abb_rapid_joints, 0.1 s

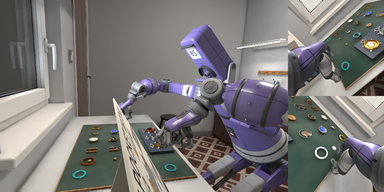R joints 140 69 -99 109 -100 55 -155, 578 -261 808, 0 1 -100, 94 34 0, 15, tips 18 26 106, 17 69 108, 6 44 74, -10 40 66. L joints 150 80 -95 137 76 -73 49, 461 239 861, 0 0 -100, -98 17 0, 28, tips 16 -17 107, 16 -77 107, 7 -43 74, -10 -40 66. Torso joints 214. Base. Camera 675 716 1114, -21 -96 -15, -98 21 3
T_ROB_R: MoveAbsJ [140.1,68.8,-99.5,108.7,-100.0,54.9,-155.5], vmax, fine, tool0;
T_ROB_R: g_MoveTo 15.5;
T_ROB_R: Set_thumb [17.5,25.6,106.3];
T_ROB_R: Set_index [17.2,68.5,107.7];
T_ROB_R: Set_middle [6.0,43.5,74.4];
T_ROB_R: Set_ring [-10.4,40.3,66.3];
T_ROB_L: MoveAbsJ [150.0,80.2,-94.9,136.6,76.3,-73.0,49.4], vmax, fine, tool0;
T_ROB_L: g_MoveTo 28.5;
T_ROB_L: Set_thumb [15.6,-16.8,106.6];
T_ROB_L: Set_index [16.0,-77.4,107.4];
T_ROB_L: Set_middle [6.6,-43.2,74.4];
T_ROB_L: Set_ring [-10.0,-40.5,66.0];
Set_torso [213.5];
Set_base [0.0,0.0,0.0];

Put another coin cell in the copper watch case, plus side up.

T_ROB_R: MoveAbsJ [138.0,69.1,-100.1,109.0,-102.0,52.8,-154.8], vmax, fine, tool0;
T_ROB_R: g_MoveTo 15.8;
T_ROB_R: Set_thumb [17.6,25.3,106.4];
T_ROB_R: Set_index [17.1,68.6,107.7];
T_ROB_R: Set_middle [5.9,43.5,74.4];
T_ROB_R: Set_ring [-10.4,40.2,66.4];
T_ROB_L: g_MoveTo 28.1;
T_ROB_L: Set_thumb [15.6,-16.6,106.8];
T_ROB_L: Set_index [16.5,-77.0,107.2];
T_ROB_L: Set_middle [6.6,-43.2,74.5];
T_ROB_L: Set_ring [-10.0,-40.7,65.4];
Set_base [0.0,-0.1,0.0];
